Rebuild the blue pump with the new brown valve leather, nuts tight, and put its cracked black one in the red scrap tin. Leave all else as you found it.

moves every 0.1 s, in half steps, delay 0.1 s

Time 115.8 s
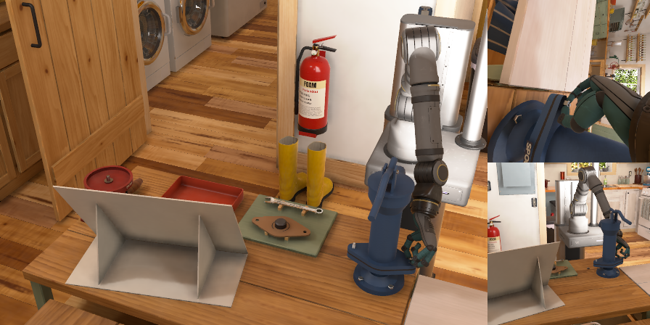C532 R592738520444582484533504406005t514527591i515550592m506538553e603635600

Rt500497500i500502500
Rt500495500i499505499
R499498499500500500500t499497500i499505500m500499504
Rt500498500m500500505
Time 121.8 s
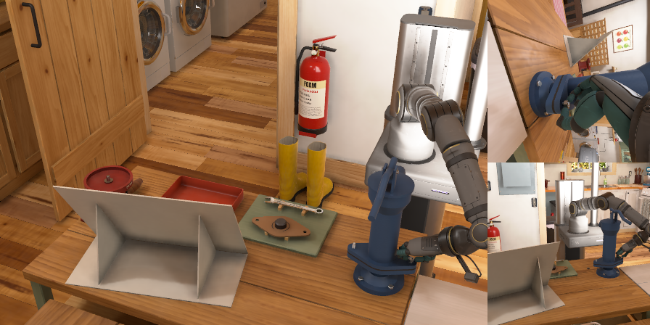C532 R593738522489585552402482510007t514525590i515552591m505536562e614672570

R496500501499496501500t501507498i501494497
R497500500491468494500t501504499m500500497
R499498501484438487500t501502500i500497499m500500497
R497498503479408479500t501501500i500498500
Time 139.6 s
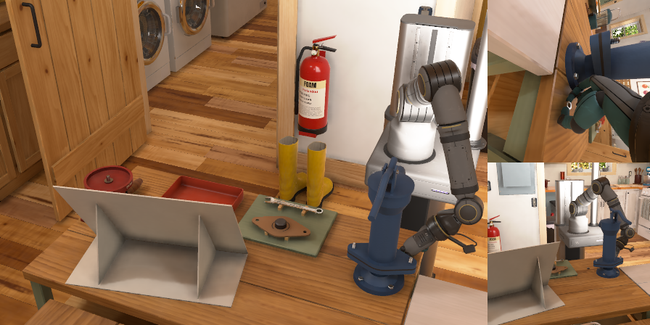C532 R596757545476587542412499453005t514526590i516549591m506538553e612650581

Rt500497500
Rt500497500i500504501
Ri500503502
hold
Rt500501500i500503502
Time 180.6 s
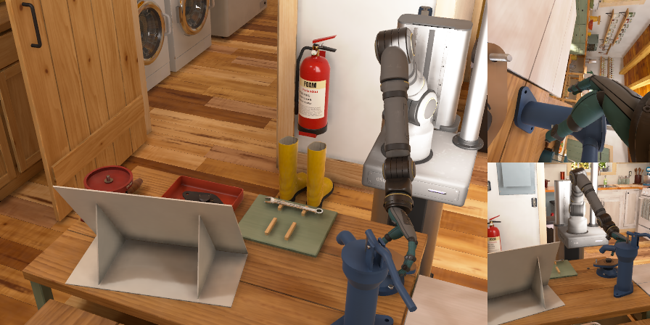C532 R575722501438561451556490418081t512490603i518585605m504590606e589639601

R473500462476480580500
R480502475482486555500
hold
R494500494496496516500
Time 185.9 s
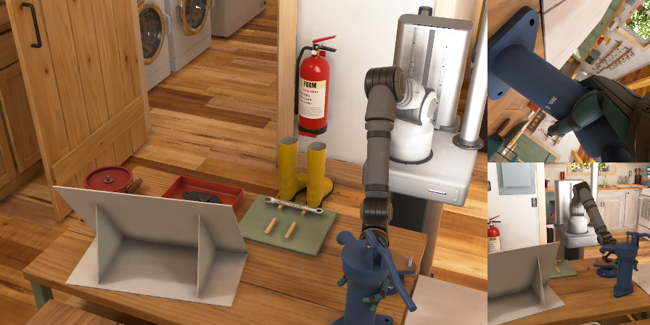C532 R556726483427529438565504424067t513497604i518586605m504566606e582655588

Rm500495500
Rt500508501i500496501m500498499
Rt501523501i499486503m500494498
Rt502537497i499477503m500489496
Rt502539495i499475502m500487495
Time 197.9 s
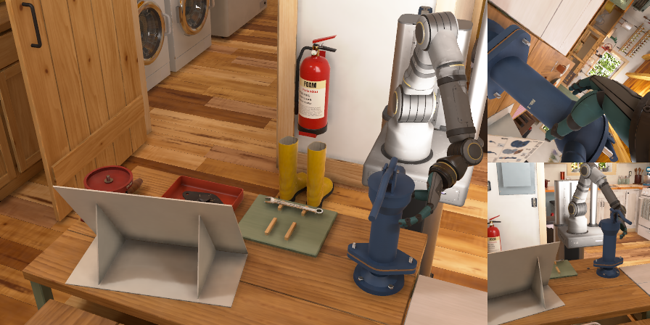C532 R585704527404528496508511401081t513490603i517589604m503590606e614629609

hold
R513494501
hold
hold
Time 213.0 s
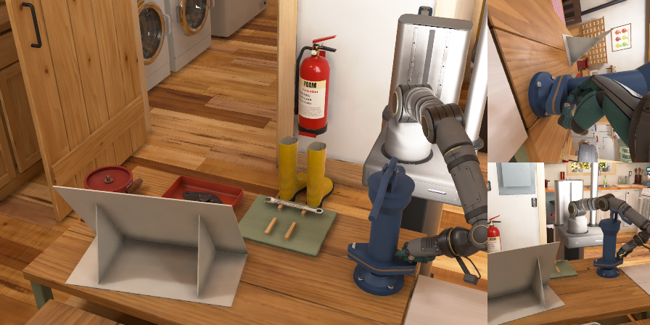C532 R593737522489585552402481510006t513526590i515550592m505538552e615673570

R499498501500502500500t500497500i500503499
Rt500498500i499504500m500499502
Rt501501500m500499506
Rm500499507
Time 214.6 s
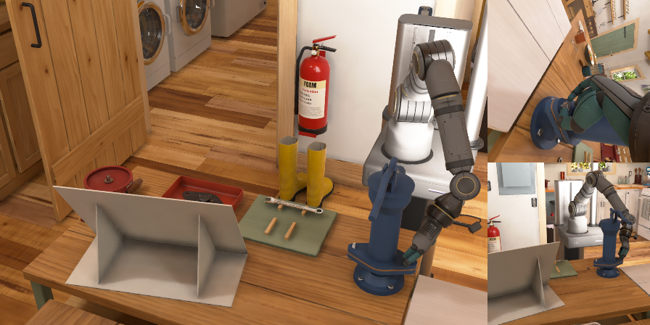C532 R592737520464592516448494415010t514523591i514555592m505536562e609639592

R503504506520362537500t500504499i500496500
R503504506515394534500t500500499i500495500
R500504503509430525500i501495500
Rt500500499i500500499
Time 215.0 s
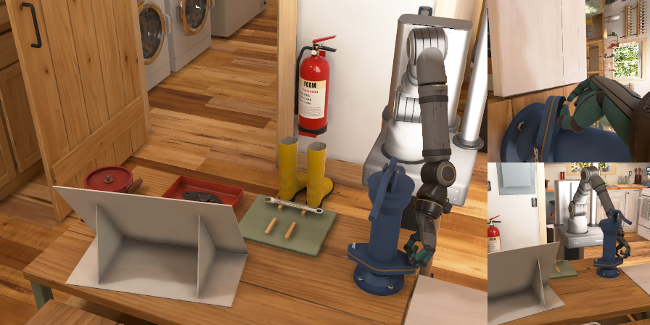C532 R592737520447584491519501402007t514525591i515552592m505536562e606635599

Rt501504499i501498498m500500499
R497502500500498500500t501508498i501495497m500500497
R497500500498514493500t501508497i501493497
R497500500497548480500m500500497
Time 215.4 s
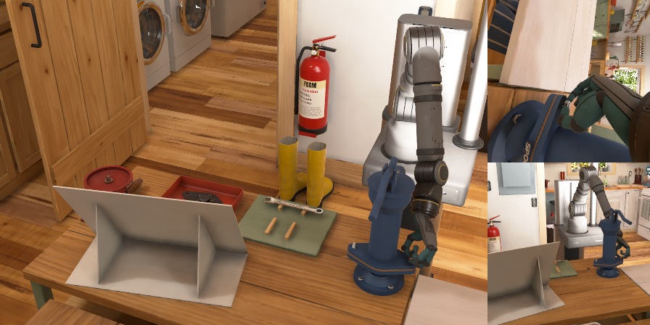C532 R592738520444581484533504406005t515526590i516550590m505537561e605635600

R497500500494580469500m500500497
R499500501488606463500t500506498i501494497
R497498500484618465500m500500497
R497498500484626476500
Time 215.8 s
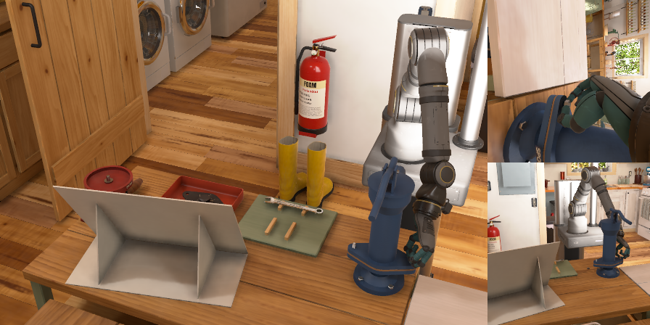C532 R592738521454589501495498400003t515528589i515549591m505537557e609636597

R499498501487628487500
R500500503493630496500m500500498
R501500501497630503500
R501500501502630513500
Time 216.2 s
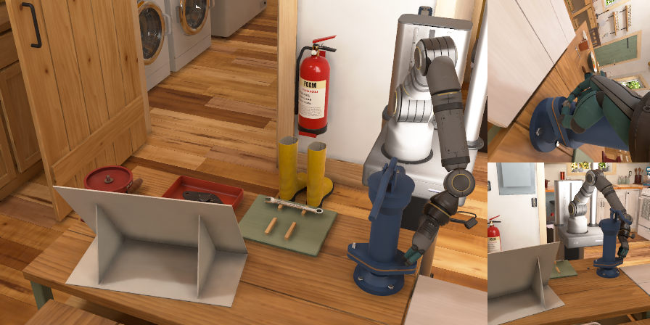C532 R592738521469593520434494425003t514527590i515549591m505537555e612642588

R500500500510628521500t502507497m500501499
R499500499519624527500
R499498499522614527500
R499500499520584520500
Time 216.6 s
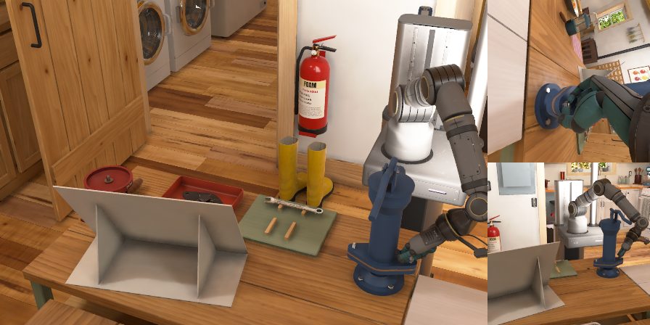C532 R592738522479590538404489473004t514527590i515549591m505537553e614655578

R499500501513552513500t502506498i501496498
R499500501506526506500t500502499i500498499
R499498501503512503500t500499500i500500499
R499498501501506501500t500498500i500501499
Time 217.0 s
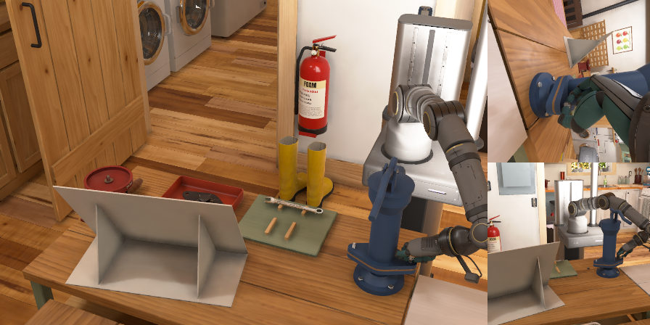C532 R593738522488585552402481509004t514527590i515549591m505538553e616672570

R499498501500500500500t500497501i500502500
R499498501494472494500t500497500i500502500
R500498503487442487500i500502500
R500498503481410479500t500498500
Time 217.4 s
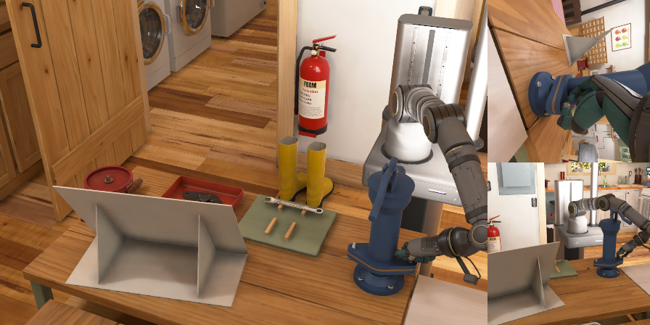C532 R593738522488585551402481508007t513525590i515551591m505538553e616672570

R500498506480386475500i499502500m500499502
R501498504484368470500t501501501m500499505
R503500506494354477500i500502501m500500505
R504502507504348487500m500500505
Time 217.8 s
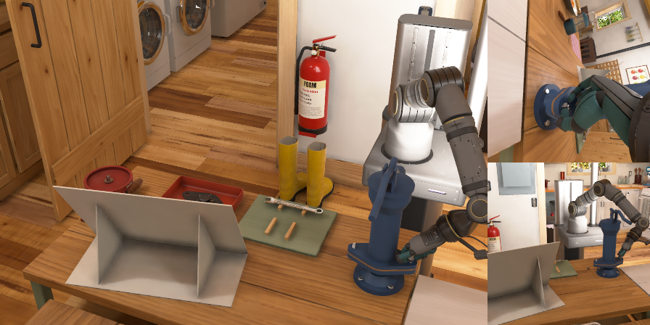C532 R592738521475591533409490459010t514523590i515553591m505537555e613650581

R504502507511346500500
R503502506519348513500m500500502
R504504504522350527500
R504504504520362537500i500496500m500500502
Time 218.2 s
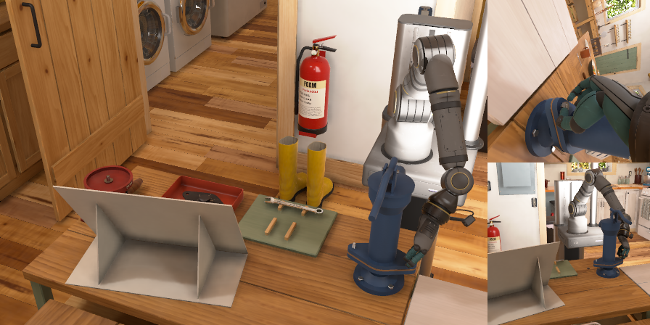C532 R592737520458590507476496403010t515524591i515554592m505537560e609636596

R503506506515394534500i500495500m500500502
R500506506509430525500i500495500
R499504501504464513500t500503499i500499499
R497502500501486504500t500505498i500497498m500500499
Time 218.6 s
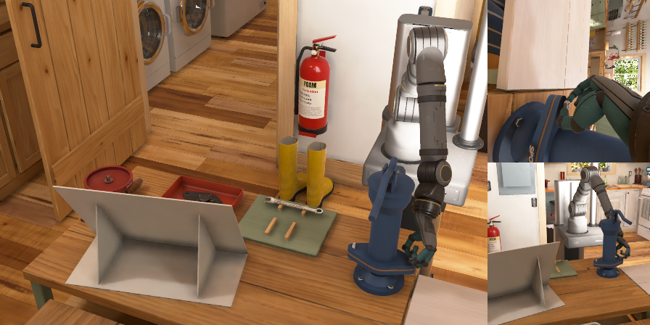C532 R592738520445583487527503404007t515524591i515550592m505537562e607635599

R497500500500500500500t501508497i501495497m500500497
R497500500498516493500t501507497i501494497
R499498499496548482500t501507497i501494497m500500497
R499498499493580470500m500500497
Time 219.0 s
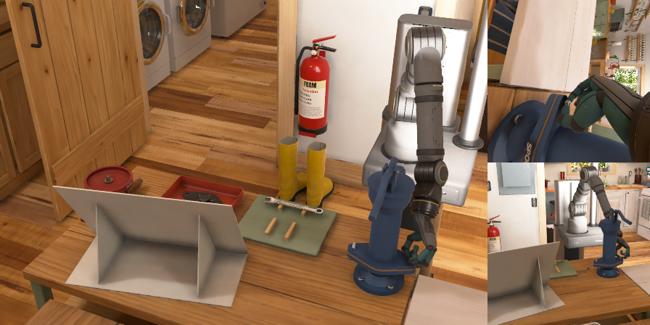C532 R592738520445582485532504405003t515528589i515549591m506537560e606635599

R497498500488604463500t500506498i501494497
R497498500484616465500m500500497
R497498500483624475500
R499498501487628487500
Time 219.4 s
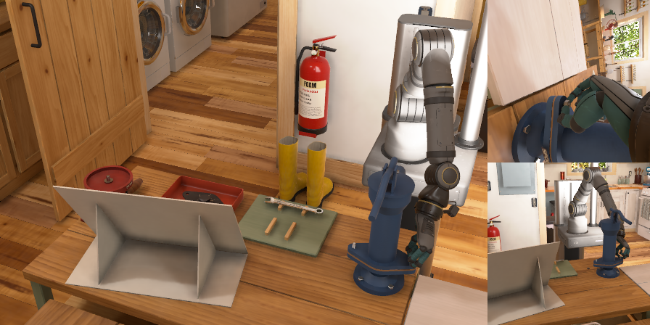C532 R592738521456590503487497401003t515528590i515549591m506537557e611636597

R500500503491632494500t501507497m500500498
R501500501496632501500
R501500501503630511500
R501500501510628521500m500501499
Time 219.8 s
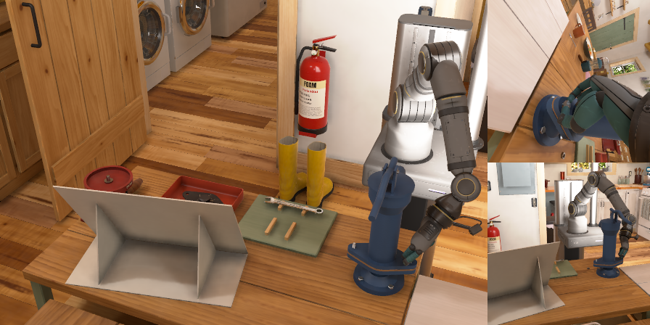C532 R592738521472593524422493437003t514527590i515548591m506537554e614645585

R499500499519624527500
R499498499523614525500
R499498499520584520500
R499500501514552511500t502506498i501496498
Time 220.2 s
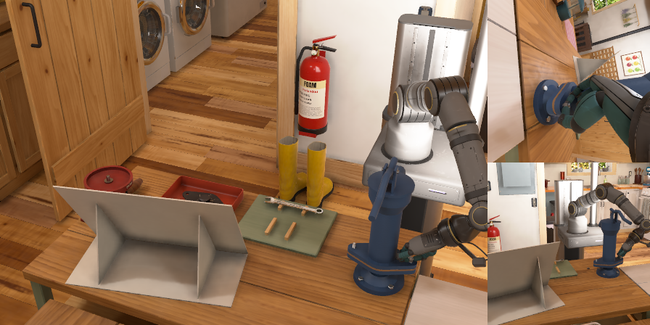C532 R593738522484587546401484494004t514527590i515549591m506538553e616666572

Rt501502499i501498499
R499498501503512503500t500499500i500500499
R499498501501506501500t500498500i499501500
Rt500497500i499502500
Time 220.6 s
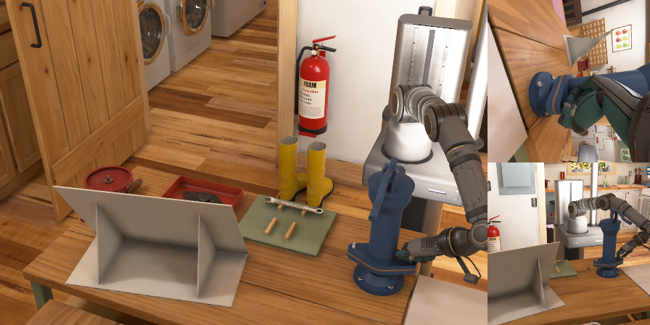C532 R593738522489585552402481510005t513526590i516549591m506538553e616673570

R499498501501504501500t500497500i500503500
Rt500497500
R499500501500502500500t500499501i499503500m500499502
Rm500499504
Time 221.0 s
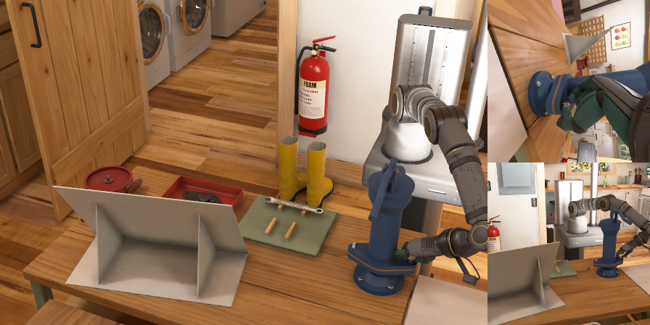C532 R593737522489584553403480511009t513523590i515552591m506538553e616674570

Rt501501500m500499505
R497500500t501501500i500501500
hold
hold
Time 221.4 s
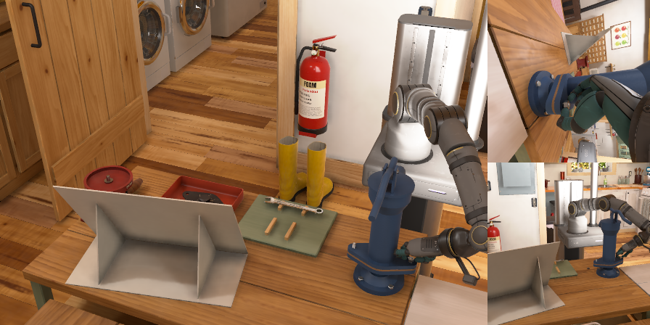C532 R593738522489584553403481511009t513524590i515554591m506537558e616674570

R499500501493468493500
R500500503486438486500t502500501
R501500504480406480500
R500498506480384475500
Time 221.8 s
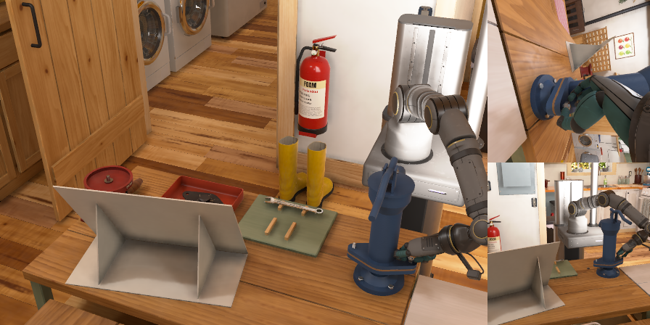C532 R593738522484587547401484495009t514525590i515554591m506537558e616667572

R500500506484368473500
R502500507494356477500
R504500507504348487500t499500500
R504502507513346498500
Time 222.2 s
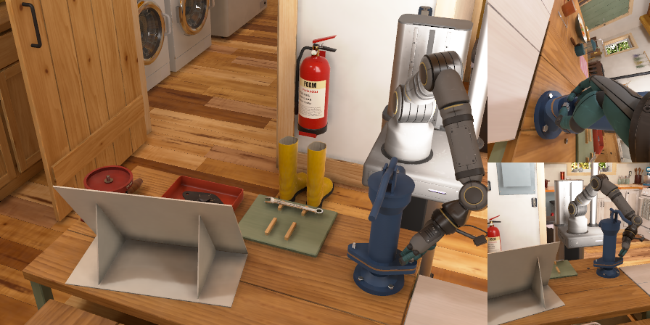C532 R592738521468593521432493427010t516523591i515554591m506537558e612642589

R503502506519346513500
R504504504523350528500t499501499
R504504504520362537500t499504499i500496500m500500504
R503504506515394534500t500505499
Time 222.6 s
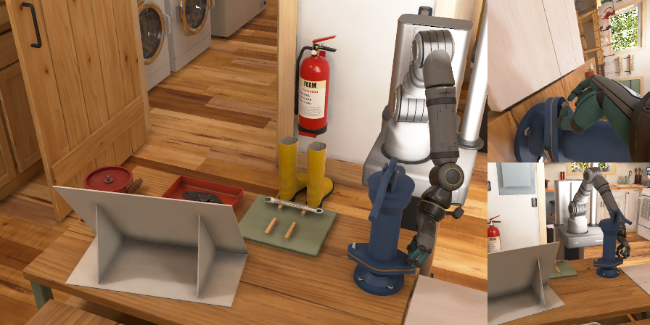C532 R592737520453588500495498400010t515524591i515554591m506537558e610636596

R500504503509430523500t500499500i501495500
R499502501504464513500t500499500i500500499
R499502499501486504500t500502499i500498499m500500499
R497502500500498500500t500505498i500497498m500500497
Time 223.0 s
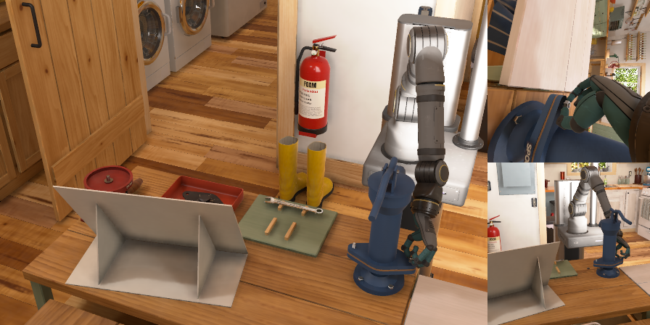C532 R592738520445582485533504406007t514525590i515551591m506537562e607634599

R497500500500514494500t500503499i500498499
R496500499497548483500t500503499i500498499m500500497
R497500500493580470500m500500497
R497500500488606463500
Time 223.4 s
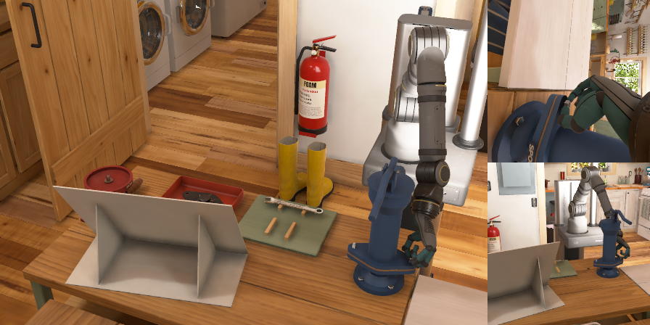C532 R592738520448585493517502401004t514527590i515550590m506537558e610635598

R496500501484618465500t501503499i501497499m500500497
R496500501484624476500t501504499
R497500503487628487500t501505498i501496499m500500497
R500500503491630494500t500506498
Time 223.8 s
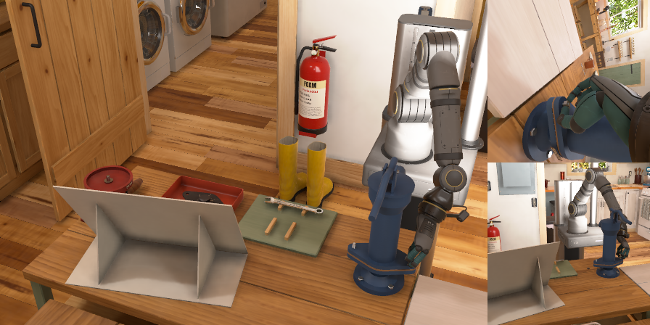C532 R592738521462592510463495407005t515526590i516549590m506537555e613637595

R500500503496630501500t500507497i500496498m500501498
R503502500502630513500t501508497
R503502500510628521500
R501500499519624527500
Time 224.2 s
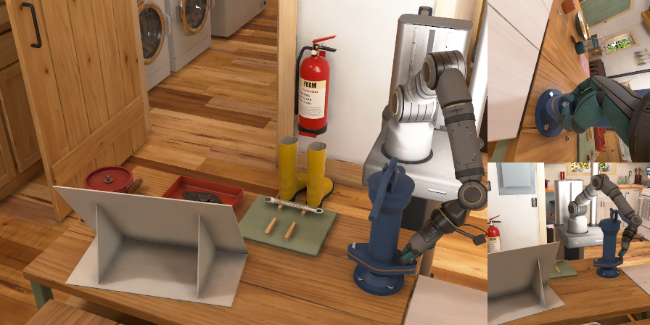C532 R592738522476592532409491459004t513527590i516548590m506538553e616649582

R499500499523614525500
R499500499520584520500i501496498
R499500501513550513500t502505498i501497499
R499500501507524507500t501502499i500499499
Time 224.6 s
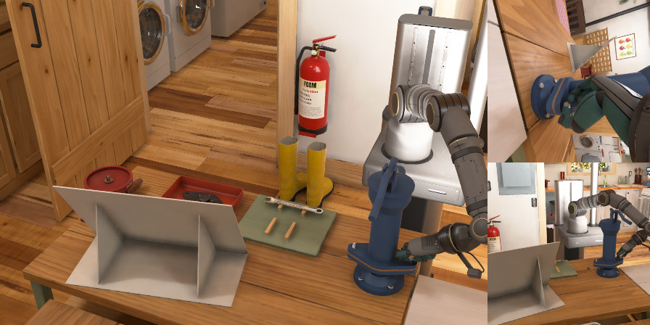C532 R593738522488585551402482506004t513527590i516549591m506538553e617670571

R497500500503512503500t500499500i500500499
R497498500t500498500i499501499
R497498500500500500500t500497501i500502500
R499498501494472494500t501496500i500502500
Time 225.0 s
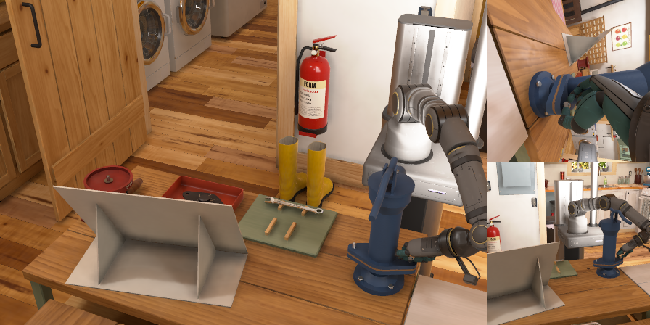C532 R593738522489585552402481510006t513526590i515550590m506538553e617673570

R500500503487440487500
R501500504480410480500
R500500506480386475500t500498501
R500498506483368472500
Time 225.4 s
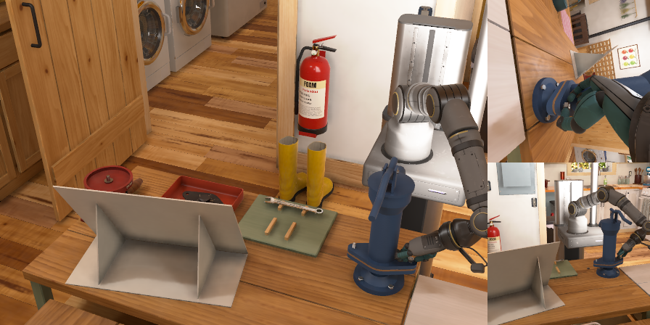C532 R592738521480588542403487482009t513523590i515552590m506538553e617662574

R501498504494354477500t500500501i500501500m500500501
R504500507504348487500t500501500m500500502
R506502506513346498500
R506504506519348513500t500502499
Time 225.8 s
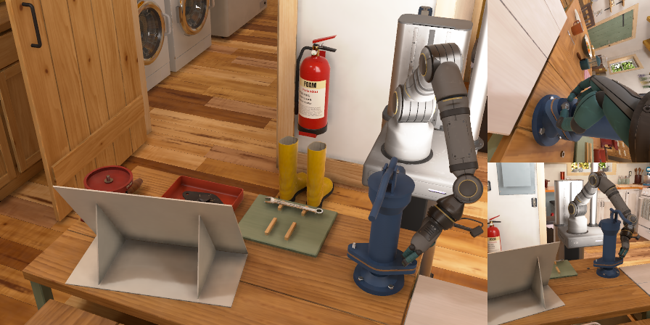C532 R592737520466592518439494421010t513523591i515553590m506538554e614642589

R506504506522352527500
R503504506520364537500t501500500i500498501m500499507
R501504504515394534500i500497501
R500506503509430525500i500496501
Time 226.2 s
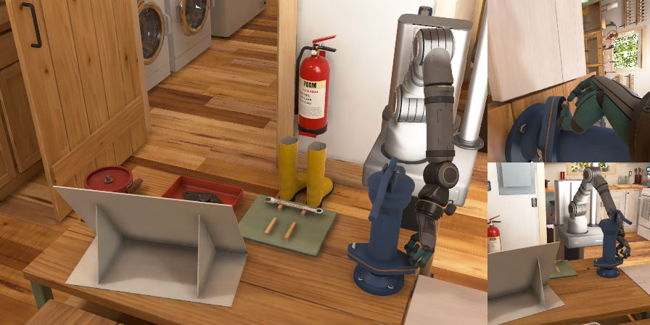C532 R592737520449586494511500401008t514524590i515552591m506537558e611635598

R500504500504462513500t501501500i499500500
R500502500501484504500t500504499i500498499
R499500501500498500500t501507498i501496498m500500497
R497500500500512494500t501509497i501494497
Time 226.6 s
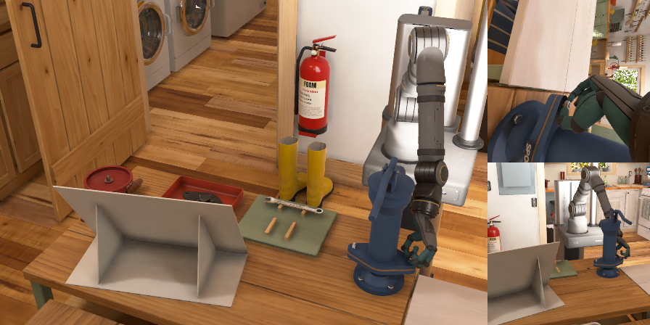C532 R592738520444582484533504406005t515526590i515550591m506537561e608635599

R497500500497544483500t501506498i501495498
R497500500494576472500t500503499i500497499m500500497
R497500500488604463500t500501500
R497500500484616465500m500500497
